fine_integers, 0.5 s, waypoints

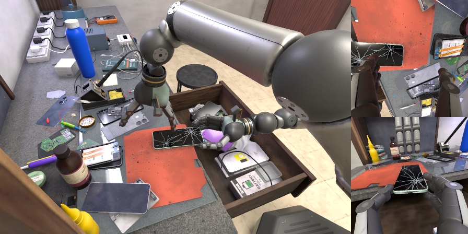R 378 508 9, 1 100 -9, 100 -1 -2, 73, tips 0 -44 145, 23 37 147, 0 46 147, -23 37 147. L 388 676 92, 0 15 -99, 2 99 15, 126, tips 0 75 145, 23 -74 147, 0 -74 147, -23 -74 147. Camera -27 682 514, 70 -15 -70, -19 -98 2
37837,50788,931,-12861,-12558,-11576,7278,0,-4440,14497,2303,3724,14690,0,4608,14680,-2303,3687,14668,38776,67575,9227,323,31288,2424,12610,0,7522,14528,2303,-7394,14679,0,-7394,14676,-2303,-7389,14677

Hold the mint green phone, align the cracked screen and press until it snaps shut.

37775,50763,1116,-13071,-12124,-11168,5619,0,-4062,14497,2303,3728,14701,0,3806,14680,-2303,3632,14635,38771,67576,9227,314,31283,2423,12610,0,7564,14529,2303,-7370,14685,0,-7355,14676,-2303,-7330,14679
